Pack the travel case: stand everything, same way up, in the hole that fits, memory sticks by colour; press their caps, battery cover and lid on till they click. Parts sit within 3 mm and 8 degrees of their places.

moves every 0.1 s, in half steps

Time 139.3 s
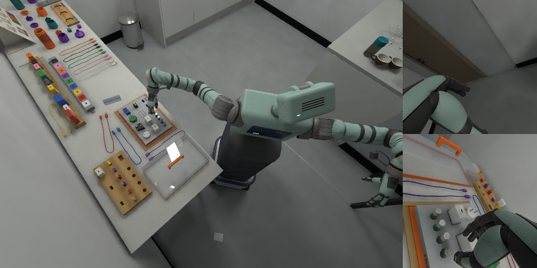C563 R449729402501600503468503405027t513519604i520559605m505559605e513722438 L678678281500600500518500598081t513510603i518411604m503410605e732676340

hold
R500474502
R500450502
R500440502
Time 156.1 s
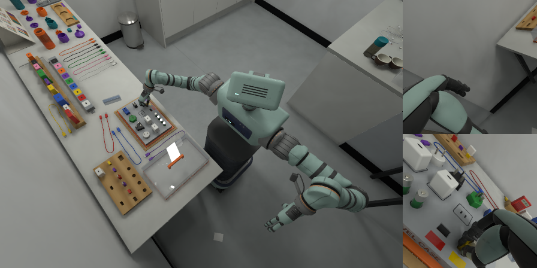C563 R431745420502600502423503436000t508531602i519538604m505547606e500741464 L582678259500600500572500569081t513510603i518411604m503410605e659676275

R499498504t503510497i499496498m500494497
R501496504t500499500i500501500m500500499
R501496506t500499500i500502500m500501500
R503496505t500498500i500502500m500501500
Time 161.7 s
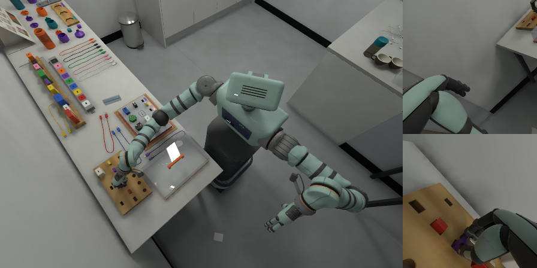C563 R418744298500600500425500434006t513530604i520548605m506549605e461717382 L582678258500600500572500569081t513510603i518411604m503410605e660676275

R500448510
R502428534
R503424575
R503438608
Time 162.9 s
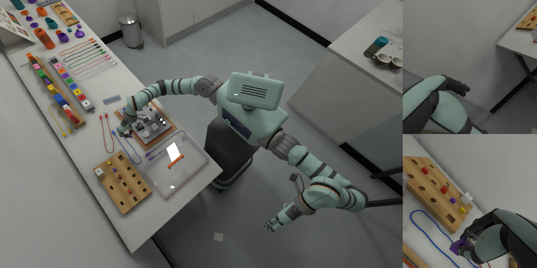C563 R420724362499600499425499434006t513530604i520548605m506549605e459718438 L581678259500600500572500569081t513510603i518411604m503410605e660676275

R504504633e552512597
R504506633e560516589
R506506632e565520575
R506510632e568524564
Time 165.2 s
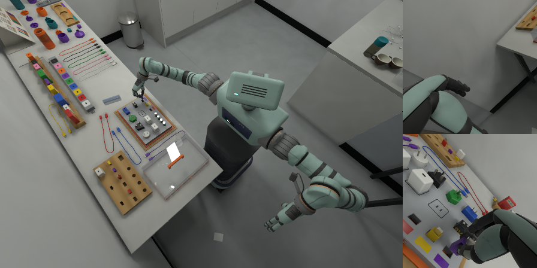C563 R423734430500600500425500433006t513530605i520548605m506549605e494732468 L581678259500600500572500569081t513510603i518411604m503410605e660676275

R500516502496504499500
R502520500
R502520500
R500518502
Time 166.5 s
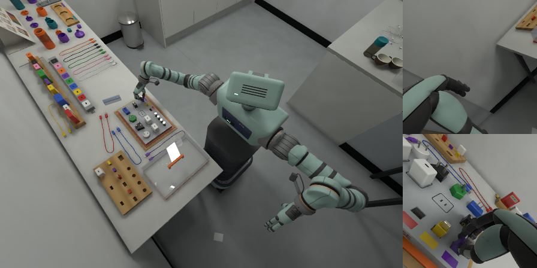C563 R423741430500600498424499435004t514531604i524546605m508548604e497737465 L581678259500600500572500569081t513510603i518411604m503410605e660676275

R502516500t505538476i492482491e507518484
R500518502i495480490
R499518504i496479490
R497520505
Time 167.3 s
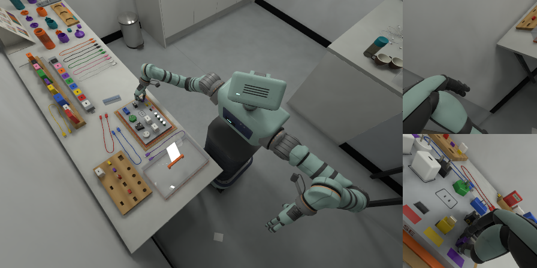C563 R423745431499600498424498435004t513532604i520548605m505548604e498741462 L582679258500600500572500569081t513510603i518411604m503410605e660676275

hold
hold
R500510502t504530484i497484493m499486493
R502502500t501511496i499494498m500495498
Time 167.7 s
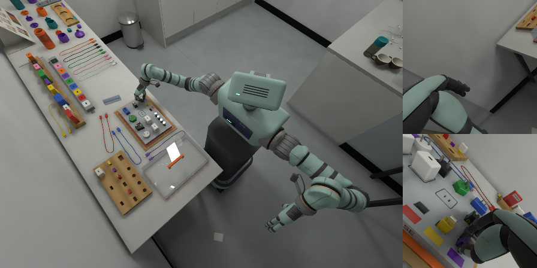C563 R423745431500600498424498435004t513531604i521548606m505548604e498741462 L582679258500600500572500569081t513510603i518411604m503410605e660676275

R502502500t500499500i499500500m500501500
R502500501t500499500i498503501
R502498501t500499500i499503500m500502500
R502492501t500499500i499503500m500502500
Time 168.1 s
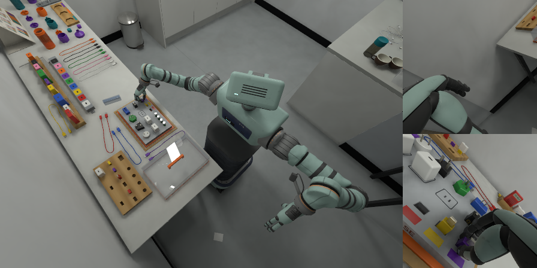C563 R423745430500600498424499435008t513529604i521549606m505550605e498740463 L581678259500600500572500569081t513510603i518411604m503410605e660676275

R502474501t500494500i499506499m500506500e489488507
R501454496t500488500i499512499m500511500e481476515
R497442472t500487500i500513500m500513501e467466516
R495440444t500491500i500509500m500508501e454462507
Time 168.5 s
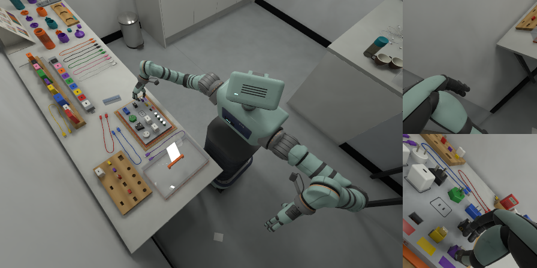C563 R423737428500600498424499435028t513519604i520560605m505560605e494735466 L581678259500600500572500569081t513510603i518411604m503410605e660676275

R492452414e444466490
R490464389e437472476
R490476379e432476463
R491482375e431478451
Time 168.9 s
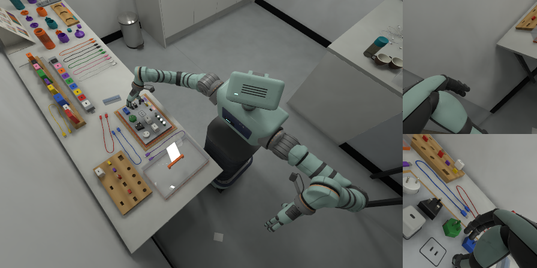C563 R420729405500600499424500435036t513515604i520564605m505563605e480728461 L581678259500600500572500569081t513510603i518411604m503410605e660676275

R491486375498498500500e432480438
R489490375e434484427
R489492375e440486418
R491494373e445490406
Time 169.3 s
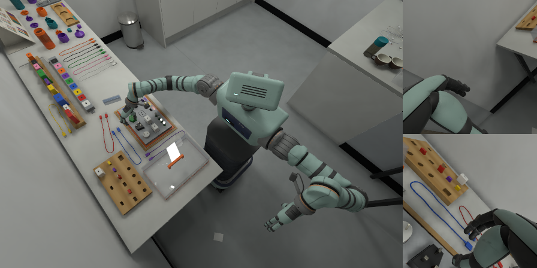C563 R418727378501600499425500434036t513515604i520564605m505563605e466723447 L581678259500600500572500569081t513510603i518411604m503410605e660676275

R491496373499500502500e453494396
R489498373e463498387
R489498373498498500500e473498383
R491502373e482496381
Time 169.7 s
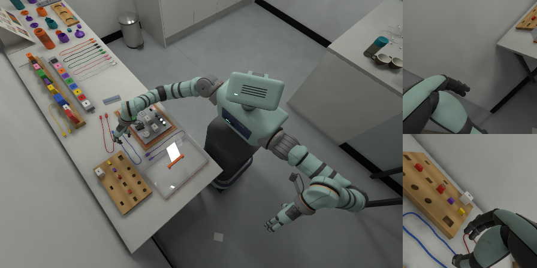C563 R415727350501600500425501434036t513515604i520564605m505563605e457722423 L581678259500600500572500569081t513510603i518411604m503410605e660676275

R491504373e492494381
R491506373499498502500
R493510374
R492514381
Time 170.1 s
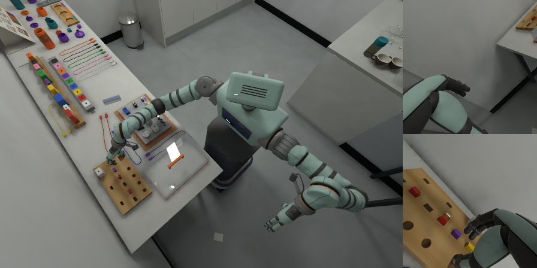C563 R412730322501600500425501434036t513515604i520564605m505563605e456718398 L581678259500600500572500569081t513510603i518411604m503410605e660676275

R495522407
R497524437
R500516467
R502504491500500502500
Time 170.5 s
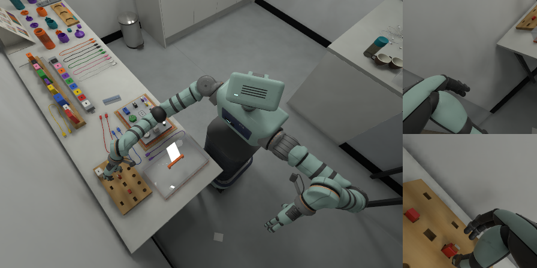C563 R410734307500600500425500434036t513515604i520564605m505563605e458715386 L582679258500600500572500569081t513510603i518411604m503410605e660676275

hold
hold
R499510502498498500500t500503500i500497500m500497500
R497522503t500505500i500495500m500495500
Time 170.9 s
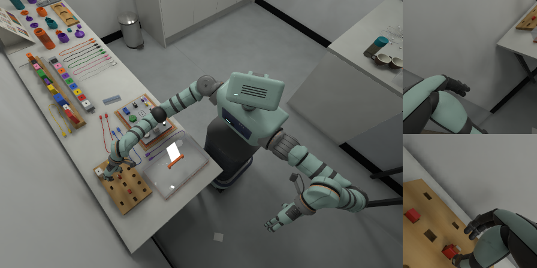C563 R410735307500600500425500433035t513515604i520564605m505563605e458715386 L582678259500600500572500569081t513510603i518411604m503410605e660676275

R499530502t500505500m500495500
R500534502t500505500i500495500m500495500
R500528502t500504500i500495500m500494500
R501518504t500504500i500495500m500494500
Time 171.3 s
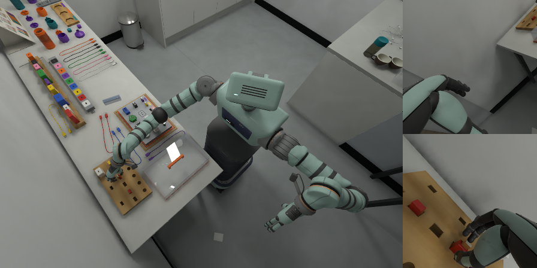C563 R410742307500600500426500433023t513521604i520557605m505556606e459718386 L581678259500600500572500569081t513510603i518411604m503410605e660676275

R501508504t500504500i500495500m500494500
Rt500504500i500495500m500494500
R500498502t500504500i500495500m500494500
Rt500504500i500495500m500494500
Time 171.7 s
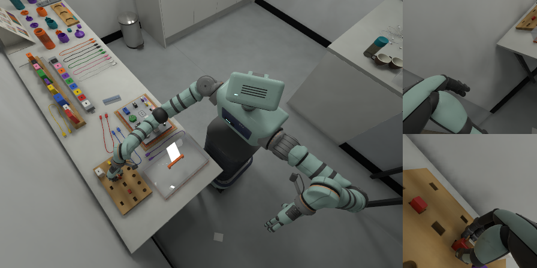C563 R410744307500600500426500433012t513525604i520551605m505549606e460719387 L582678259500600500572500569081t513510603i518411604m503410605e660676275

Rt500504500i500495500m500494500
Rt500501500i500495500m500499499
Rt499500500i500494500
Rt500505498i499499499m500496498
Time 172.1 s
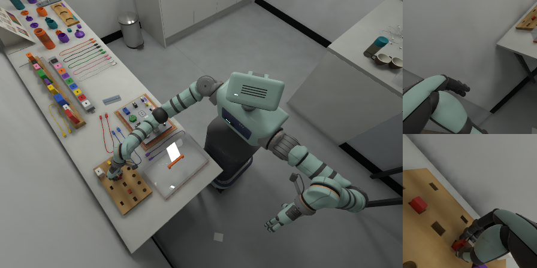C563 R410744307500600500426500433008t513526605i521547606m505547606e460719387 L582678259500600500572500569081t513510603i518411604m503410605e660676275

Rt501511497i499498498m500494498
Rt502515495i498496497m499492497
hold
Rt501513496
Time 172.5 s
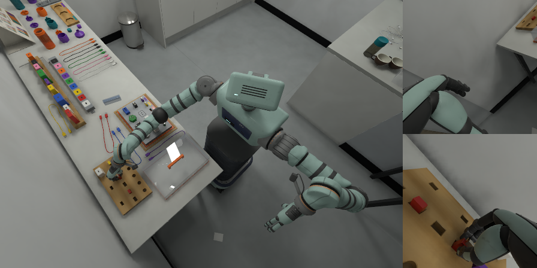C563 R410744307500600500426500433006t513528604i520547605m505546606e460719387 L581678259500600500572500569081t513510603i518411604m503410605e660676275

hold
R501496504
hold
hold
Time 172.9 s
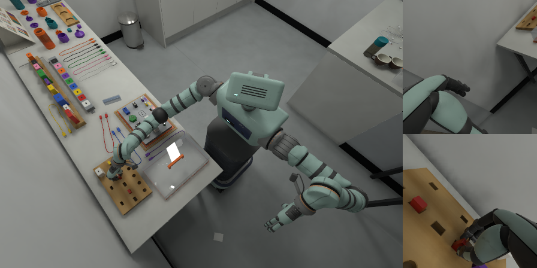C563 R410744307500600500426500433006t513528604i519547605m505546606e460719387 L581678259500600500572500569081t513510603i518411604m503410605e660676275

R501474506
R503454514
R512448540500500498500
R518452570
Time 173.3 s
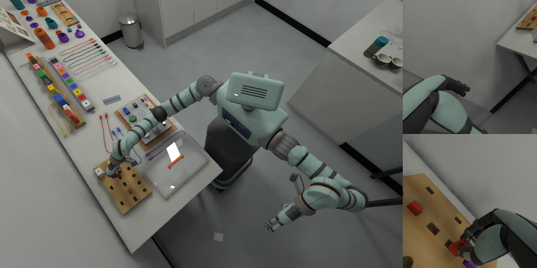C563 R411737311500600500426500433006t513528604i519547605m505545606e458718390 L582679258500600500572500569081t513510603i518411604m503410605e660676275

R523458597
R527464615
R529470623
R529474625
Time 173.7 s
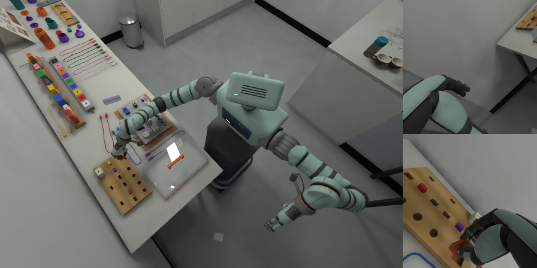C563 R417729334500600499426499433006t513528604i519547605m505545606e457723410 L581678259500600500572500569081t513510603i518411604m503410605e660676275

R532478626
R532482626
R532484626
R531486624e534494611
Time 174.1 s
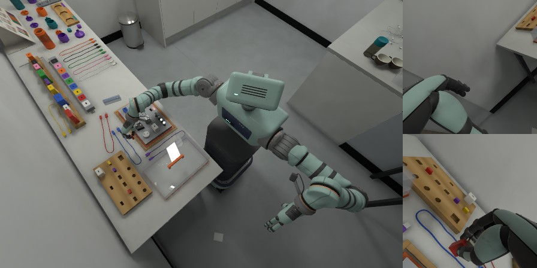C563 R424725361500600499426499433006t513528604i519547605m505545606e460722436 L581678259500600500572500569081t513510603i518411604m503410605e660676275

R531490624e549502602
R532494626e560508597
R532496626e568514589
R534502626t500512496e578522576
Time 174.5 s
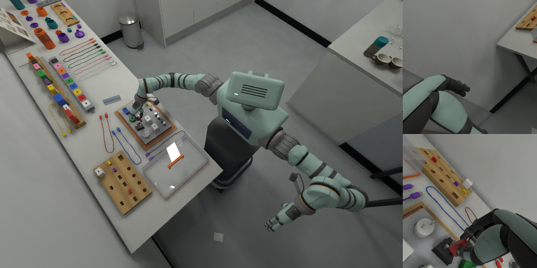C563 R431724388500600499426499433006t513528604i519547605m505545606e474724457 L581678259500600500572500569081t513510603i518411604m503410605e660676275

R531514622e586530562
R529526614e591538546
R522538585e577542521
R514544552e558542501
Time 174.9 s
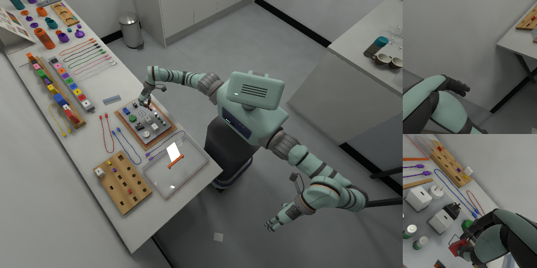C563 R437730411500600499426499433006t513528604i519547605m505545606e492733466 L582678259500600500572500569081t513510603i518411604m503410605e660676275

R506528525
R502508508
hold
hold
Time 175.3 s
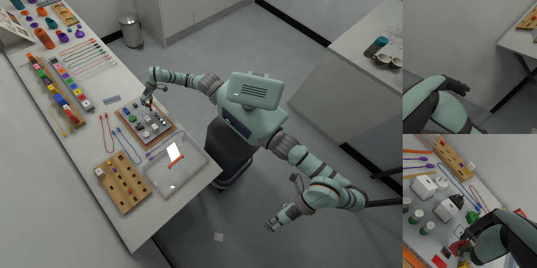C563 R437734414501600500426500433006t513528604i519547605m505545606e496736466 L581678259500600500572500569081t513510603i518411604m503410605e660676275

R502506501502496501500
R504514499505490503500
R504516499505486503500
R504514499502486501500
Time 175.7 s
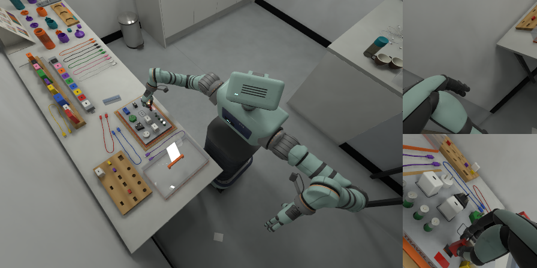C563 R438736414499600502430501428006t513528604i519547605m505545606e498738465 L581678259500600500572500569081t513510603i518411604m503410605e660676275

R504508499502492501500
Rt499512496
hold
hold
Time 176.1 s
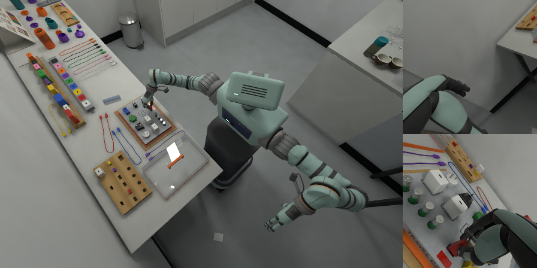C563 R438738413498600503433501426006t512528604i519547605m505546606e498739464 L581678259500600500572500569081t513510603i518411604m503410605e660676275

R500502500
R498506499
R498510500
R500512502e508516484
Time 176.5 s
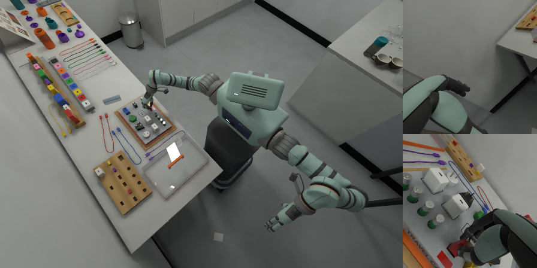C563 R438740413498600504433501426006t512528604i519547605m505546606e499740463 L581678259500600500572500569081t513510603i518411604m503410605e660676275

Re505512486
hold
hold
hold
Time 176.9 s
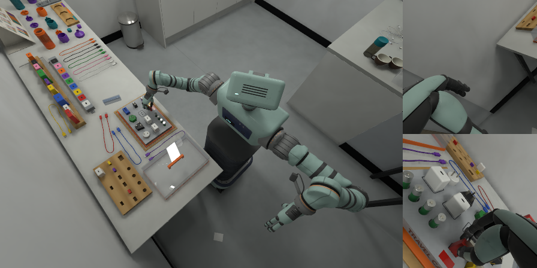C563 R438740413498600503433501426006t512528604i519547605m505546606e499742461 L582678259500600500572500569081t513510603i518411604m503410605e660676275

R500502502t501522491i499490496m500489494
R500504502t504534482i497484492m499483490
R502508501t505538477i496481491m498480488
R502512501t505538477
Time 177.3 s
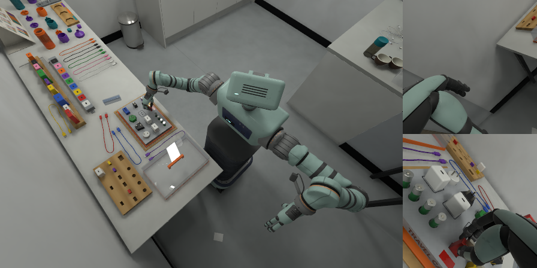C563 R438741413498600503433501426004t512529604i521546605m506545605e500742461 L582678259500600500572500569081t513510603i518411604m503410605e660676275

R500518502i495483491
R500520502i495482490m498480487
R499522504
R497524505
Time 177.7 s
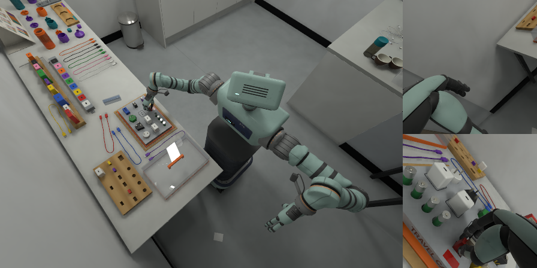C563 R438744413498600503433501426004t512529604i521546605m505545605e501744460 L582678259500600500572500569081t513510603i518411604m503410605e660676275

R495524505
R495524505
R497520505
hold
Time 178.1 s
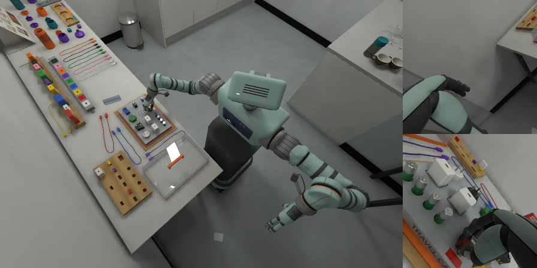C563 R438745413497600503433501426004t513529604i521545604m506545605e502745458 L582679258500600500572500569081t513510603i518411604m503410605e660676275

hold
R499508504t504531485i496487494m498485492
R502500501t501511497i498496499m499495498e501502498
R503500503t500499500i500501500m500501500e501504498
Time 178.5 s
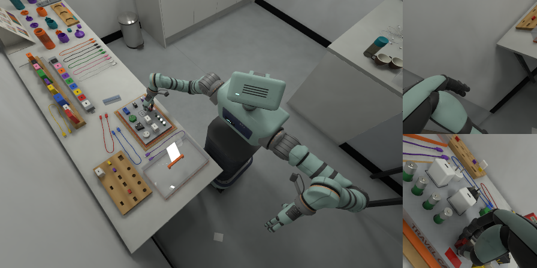C563 R438745413498600504433501426005t513528604i522546604m506545605e502745459 L581679259500600500572500569081t513510603i518411604m503410605e660676275

R505498503
R505496505t500499499i500502499m500502499
R503490505t500498499i500502499m500502499
R503472503t500495500i500505500m500507500
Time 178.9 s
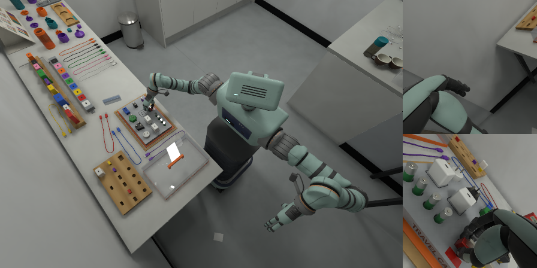C563 R438744413498600503433501426010t513526604i521549604m506548605e502745460 L581678259500600500572500569081t513510603i518411604m503410605e659676275

R501452498t500491501i501512501m500514500
R488442474t500487501i499518501m500518500e444458513
R471440445498502499500t500484500i499519500m500518500e419454494
R458452417i498513500m500513500e407456472
